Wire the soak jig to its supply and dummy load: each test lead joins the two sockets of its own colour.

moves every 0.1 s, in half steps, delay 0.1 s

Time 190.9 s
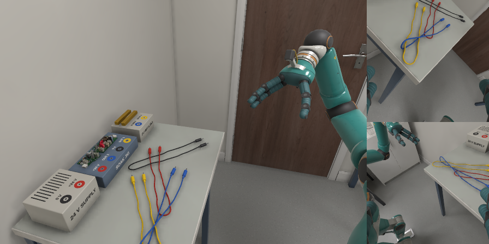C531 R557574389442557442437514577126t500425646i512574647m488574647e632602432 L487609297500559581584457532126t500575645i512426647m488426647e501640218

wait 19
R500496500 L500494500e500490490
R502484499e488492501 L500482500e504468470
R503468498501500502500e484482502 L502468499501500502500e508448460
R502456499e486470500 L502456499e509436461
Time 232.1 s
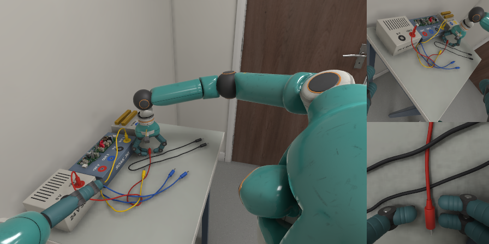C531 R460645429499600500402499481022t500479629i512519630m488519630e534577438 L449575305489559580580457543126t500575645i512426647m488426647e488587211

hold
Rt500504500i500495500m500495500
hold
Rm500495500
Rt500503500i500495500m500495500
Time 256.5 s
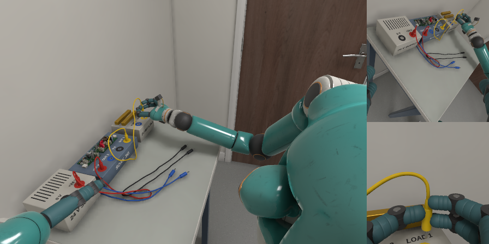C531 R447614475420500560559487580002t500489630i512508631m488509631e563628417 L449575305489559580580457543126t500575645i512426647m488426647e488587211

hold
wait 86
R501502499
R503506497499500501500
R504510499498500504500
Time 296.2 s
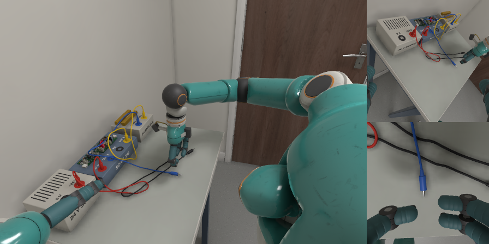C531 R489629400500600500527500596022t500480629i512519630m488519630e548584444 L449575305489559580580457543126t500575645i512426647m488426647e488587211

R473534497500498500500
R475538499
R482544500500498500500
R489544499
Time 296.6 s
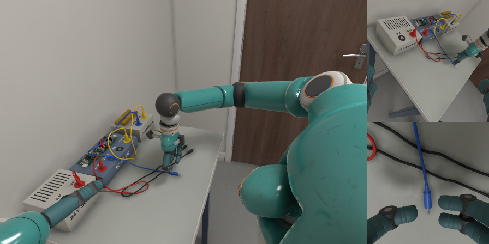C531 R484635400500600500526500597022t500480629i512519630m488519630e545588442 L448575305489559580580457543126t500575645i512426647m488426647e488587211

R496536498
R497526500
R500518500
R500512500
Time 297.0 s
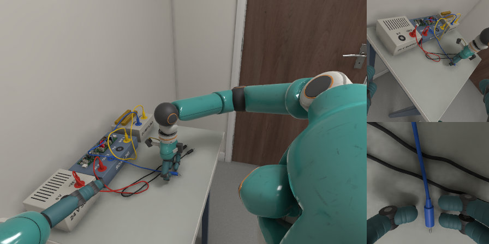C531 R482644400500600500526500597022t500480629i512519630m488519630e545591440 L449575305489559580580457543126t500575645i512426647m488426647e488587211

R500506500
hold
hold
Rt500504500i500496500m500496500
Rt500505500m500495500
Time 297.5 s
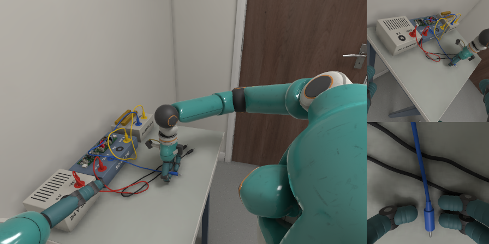C531 R482645400500600500526500597022t500480629i512519630m488519630e545592440 L449575305489559580580457543126t500575645i512426647m488426647e488587211

Ri500496500
Rt500503500i500496500m500495500
Rt500503500i500496500m500495500
Ri500496500m500495500
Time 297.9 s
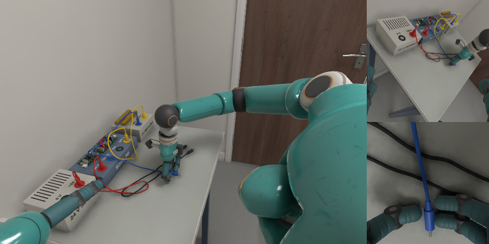C531 R482645400500600500526500597011t500485630i512514630m488514630e545592440 L449575305489559580580457543126t500575645i512426647m488426647e488587211

Rt500503500i500496500m500495500
Rt500499500i500496501m500501500
Ri500496501
Ri500495500
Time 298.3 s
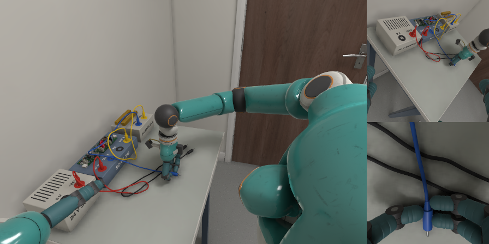C531 R482645400500600500526500597007t500486630i512510630m488511631e545592440 L449575305489559580580457543126t500575645i512426647m488426647e488587211

Ri500495500
Rt500509495i500494496m500492496
Rt500518488i500488491m500485492
Rt500524483i500483487m500480488
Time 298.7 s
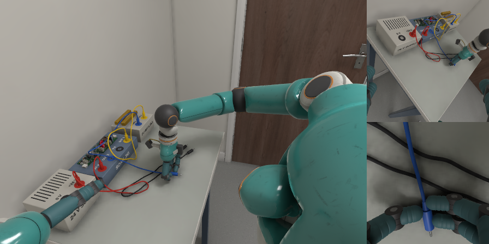C531 R482645400500600500526500597004t500487629i512506630m488511630e545592440 L449575305489559580580457543126t500575645i512426647m488426647e488587211

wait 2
Rt500522483i500482488m500481488
hold
Ri500481487
hold
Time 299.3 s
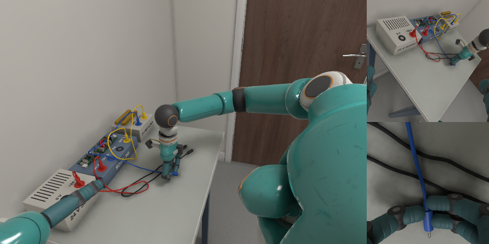C531 R482645400500600500526500597002t500489629i512507630m488510630e545592440 L449575305489559580580457543126t500575645i512426647m488426647e488587211

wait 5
R501500501
hold
hold
hold
R489472491501498501500
R477446483501496507500
R461440484500488527500
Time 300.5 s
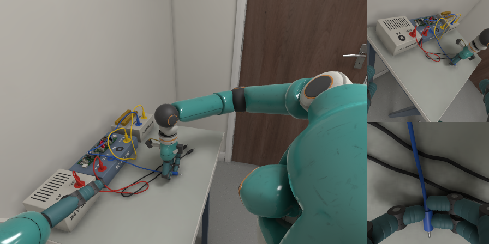C531 R482643399500600500525500597002t500489629i512507630m488510630e544591440 L449575305489559580580457543126t500575645i512426647m488426647e488587211

R454450490500478545500
R453460499500472557500
R457472503498472558500
R453476505498474558500e561506526
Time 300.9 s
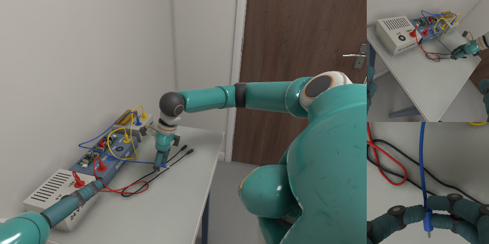C531 R472631397471596498510505599002t500489629i512507630m488510630e547589442 L448575305489559580580457543126t500575645i512426647m488426647e488587211

R445474504500478559500
R432470505502484562500
R420468507504492561500
R417470507504502561500
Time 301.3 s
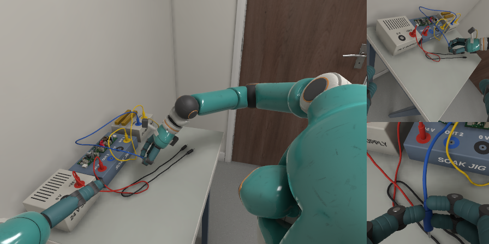C531 R459625398433574491492505600002t500489629i512507630m488510630e558592446 L449575305489559580580457543126t500575645i512426647m488426647e488587211

R423474507502512560500
R434478508500520559500
R444486510498524558500
R448494517498524558500
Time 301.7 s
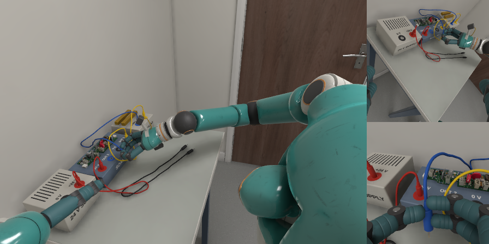C531 R442617400407538497497500600002t500489629i512507630m488510630e560608437 L448575305489559580580457543126t500575645i512426647m488426647e488587211

R448502525499522552500e501600384
R458516535498514531500
R471524537499506511500
R484520525
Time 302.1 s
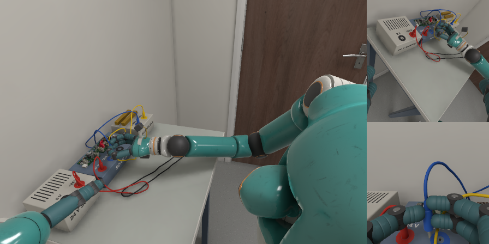C531 R431617406401505511511502599002t500489629i512507630m488510630e560627417 L448575305489559580580457543126t500575645i512426647m488426647e488587211

hold
hold
R500500500
R501500501
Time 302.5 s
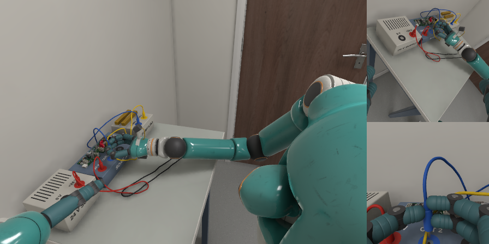C531 R429619409401504512512502599002t500489629i512507630m488510630e559628416 L449575305489559580580457543126t500575645i512426647m488426647e488587211

R509500508499500501500
R519500512
R525502516
R522508518
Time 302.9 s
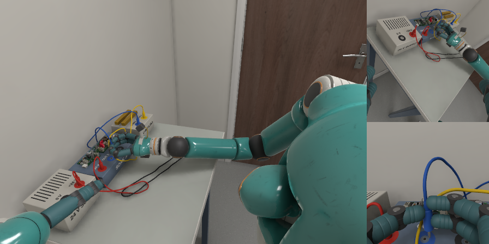C531 R432619410401503512512503599002t500489629i512507630m488510630e562628417 L448575305489559580580457543126t500575645i512426647m488426647e488587211

R509512516
R496514514
R484510509
R476506503
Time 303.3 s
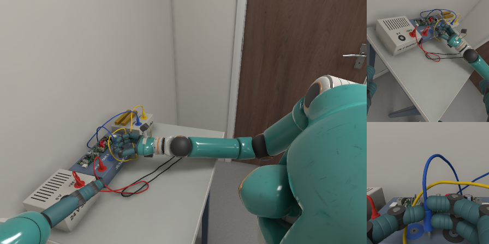C531 R433622414401503512512503599002t500489629i512507630m488510630e565628418 L449575305489559580580457543126t500575645i512426647m488426647e488587211

R475502493
R480502483
R490502480
R494500478e492506488
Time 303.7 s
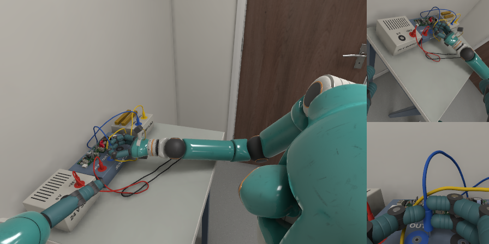C531 R428622412401503512512503599002t500489629i512507630m488510630e560628415 L448575305489559580580457543126t500575645i512426647m488426647e488587211

R498498483e496504493
R501500489e500502494
R502500493e502502496
Re500502497
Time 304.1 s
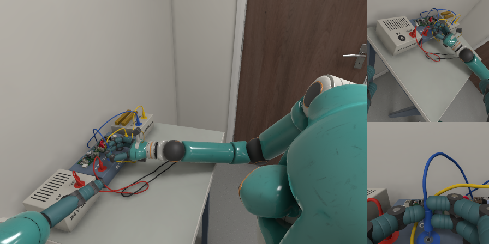C531 R428622409401503512512503599002t500489629i512507630m488510630e559629413 L449575305489559580580457543126t500575645i512426647m488426647e488587211

hold
hold
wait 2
R500500500500500503500
hold
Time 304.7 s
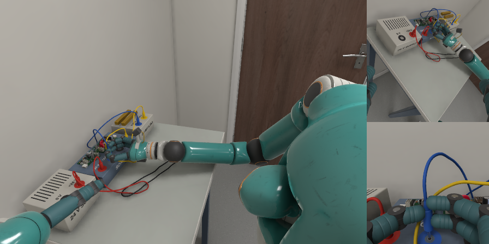C531 R428622408401503512512503599002t500489629i512507630m488510630e559630413 L449575305489559580580457543126t500575645i512426647m488426647e488587211

R500502500500500503500
R500502500
R500506500
R500510500
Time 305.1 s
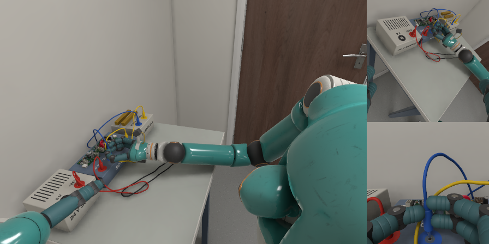C531 R428623408401501512512503599002t500489629i512507630m488510630e559631411 L449575305489559580580457543126t500575645i512426647m488426647e488587211

R500510500
hold
hold
R500510500
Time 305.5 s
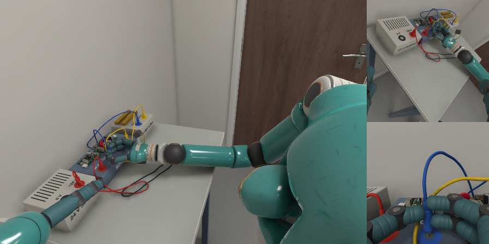C531 R428624408401501512512503599002t500489629i512507630m488510630e560631410 L449575305489559580580457543126t500575645i512426647m488426647e488587211

R503518500
R503524500
R501526499e505506490
R501528501
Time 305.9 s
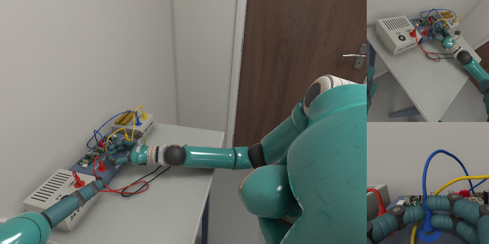C531 R428625408401501512512503599002t500489629i512507630m488510630e560632408 L449575305489559580580457543126t500575645i512426647m488426647e488587211

R501524501
hold
hold
hold
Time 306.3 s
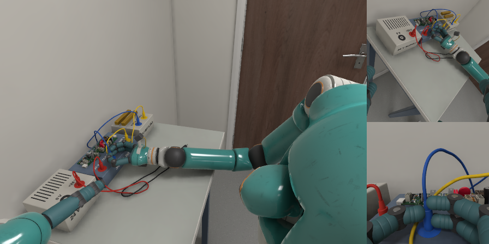C531 R429627408401500511511503599002t500489629i512507631m488510631e560632408 L449575305489559580580457543126t500575645i512426647m488426647e489587211

hold
R499510501
R499502501
R500498500
R500496500
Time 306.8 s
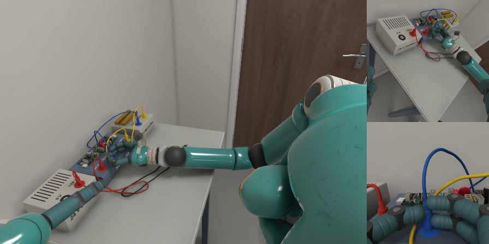C531 R429627408401501512512503599002t500489629i512507630m488510631e560632409 L449576305489559580580457543126t500575645i512426647m488426647e488588211

Rt500523482m500480487
hold
hold
hold
